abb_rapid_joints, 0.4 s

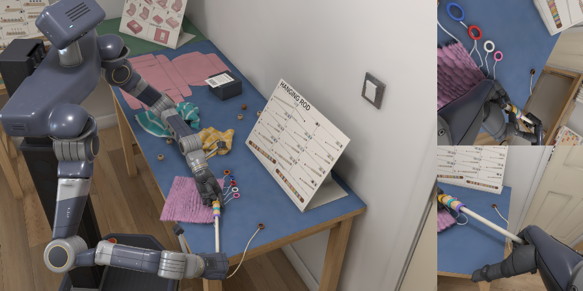R joints 89 41 -83 84 80 -62 -25, 462 -311 778, -4 42 -91, 97 23 7, 36, tips 60 -13 115, 21 42 62, 5 33 87, -10 37 59, -15 24 69. L joints 40 36 -97 95 38 -34 148, 454 -113 842, 22 -97 0, -39 -9 92, 11, tips 18 -28 107, 18 -63 109, 7 -44 67, -10 -41 61, -21 -41 55. Torso joints 543. Base. Camera 560 -1169 1953, -7 77 -63, 100 7 -2
T_ROB_R: MoveAbsJ [89.3,40.9,-82.5,84.1,79.6,-61.8,-24.7], vmax, fine, tool0;
T_ROB_R: g_MoveTo 35.9;
T_ROB_R: Set_thumb [59.8,-13.1,115.2];
T_ROB_R: Set_index [21.1,42.4,62.3];
T_ROB_R: Set_middle [5.2,33.1,87.0];
T_ROB_R: Set_ring [-9.9,37.3,58.8];
T_ROB_R: Set_little [-14.7,23.9,69.0];
T_ROB_L: MoveAbsJ [39.9,35.7,-96.8,95.4,37.9,-33.7,148.5], vmax, fine, tool0;
T_ROB_L: g_MoveTo 10.7;
T_ROB_L: Set_thumb [17.7,-27.9,107.4];
T_ROB_L: Set_index [17.8,-63.3,109.0];
T_ROB_L: Set_middle [6.5,-43.8,67.3];
T_ROB_L: Set_ring [-9.8,-40.9,60.6];
T_ROB_L: Set_little [-21.2,-40.7,54.6];
Set_torso [543.0];
Set_base [0.0,0.0,0.0];

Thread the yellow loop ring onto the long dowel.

T_ROB_R: MoveAbsJ [89.3,40.9,-82.5,84.1,79.7,-61.9,-24.8], vmax, fine, tool0;
T_ROB_R: g_MoveTo 35.6;
T_ROB_R: Set_thumb [59.6,-13.1,115.9];
T_ROB_R: Set_index [21.1,42.4,61.8];
T_ROB_R: Set_middle [5.2,33.1,87.7];
T_ROB_R: Set_ring [-10.6,40.3,56.9];
T_ROB_R: Set_little [-12.5,24.2,68.0];
T_ROB_L: g_MoveTo 20.5;
T_ROB_L: Set_thumb [16.6,-22.6,106.5];
T_ROB_L: Set_index [16.7,-71.9,107.7];
T_ROB_L: Set_middle [6.6,-43.8,72.4];
T_ROB_L: Set_ring [-9.8,-39.9,63.7];
T_ROB_L: Set_little [-21.2,-38.7,57.6];
Set_base [0.2,0.0,0.0];
